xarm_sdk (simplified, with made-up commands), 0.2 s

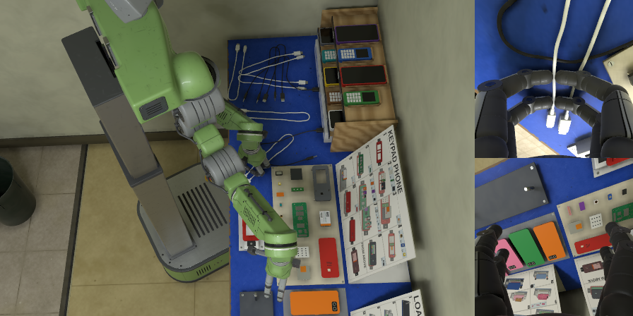R 98 -601 1006, 0 0 -100, 70 71 0, 126, tips 18 -74 147, 18 74 147, -18 74 147, -18 -74 147. L 232 -178 797, 0 -1 -100, 45 -89 1, 1, tips 18 8 130, 18 -9 130, -18 -8 130, -18 9 130. Base. Camera -124 -968 2527, 17 44 -88, 88 -47 -6
right.set_servo_cartesian([97.7, -601.1, 1006.4, -180.0, 0.1, 135.4])
right.set_gripper_position(850)
right.move_thumb(18.4, -73.9, 146.7)
right.move_index(18.4, 73.7, 146.7)
right.move_middle(-18.4, 73.7, 146.7)
right.move_ring(-18.4, -73.7, 146.7)
left.set_servo_cartesian([231.5, -178.2, 797.0, 179.7, 0.0, 26.9])
left.set_gripper_position(8)
left.move_thumb(18.4, 8.4, 130.3)
left.move_index(18.4, -8.9, 130.1)
left.move_middle(-18.4, -8.3, 130.1)
left.move_ring(-18.4, 8.9, 130.2)
base.move(0.0, 0.0, 0.0)

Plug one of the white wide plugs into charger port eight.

right.set_servo_cartesian([97.9, -601.1, 1006.5, -179.9, 0.1, 135.4])
right.move_index(18.4, 73.6, 146.7)
right.move_middle(-18.4, 73.6, 146.7)
right.move_ring(-18.4, -73.6, 146.7)
left.set_servo_cartesian([230.5, -176.4, 794.6, 179.9, 0.0, 26.9])
left.set_gripper_position(0)
left.move_thumb(18.4, 4.9, 130.4)
left.move_index(18.4, -5.2, 130.2)
left.move_middle(-18.4, -3.8, 130.2)
left.move_ring(-18.4, 4.4, 130.3)
base.move(0.1, 0.0, 0.0)
